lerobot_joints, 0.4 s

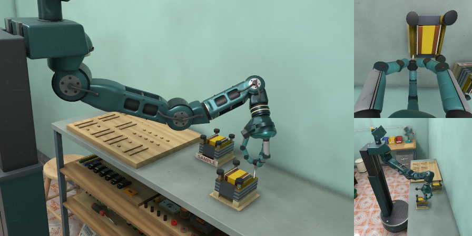R joints 30 65 52 -43 -106 -113, 546 -359 139, -1 -3 -100, 40 91 -3, 18, tips 0 -19 151, 15 8 152, -14 8 152. Torso joints 605. Base. Camera -315 -943 665, 61 71 -36, 77 -64 5
{"j1.pos": 30.1, "j2.pos": 65.3, "j3.pos": 52.1, "j4.pos": -43.4, "j5.pos": -105.9, "j6.pos": -112.9, "grip.pos": 12, "thumb_x.pos": 0.0, "thumb_y.pos": -18.9, "thumb_z.pos": 151.3, "index_x.pos": 14.7, "index_y.pos": 8.5, "index_z.pos": 151.5, "middle_x.pos": -14.5, "middle_y.pos": 8.4, "middle_z.pos": 151.6, "t1.pos": 604.6, "forward.pos": 0.0, "left.pos": 0.0, "turn_left.pos": 0.0}

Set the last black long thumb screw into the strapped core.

{"j1.pos": 33.1, "j2.pos": 55.3, "j3.pos": 73.3, "j4.pos": -24.5, "j5.pos": -93.7, "j6.pos": -150.1, "grip.pos": 3, "thumb_x.pos": 0.0, "thumb_y.pos": -5.5, "thumb_z.pos": 145.3, "index_x.pos": -0.3, "index_y.pos": -3.5, "index_z.pos": 141.6, "middle_x.pos": 0.5, "middle_y.pos": -4.7, "middle_z.pos": 141.6, "t1.pos": 604.6, "forward.pos": 0.0, "left.pos": 0.0, "turn_left.pos": 0.0}
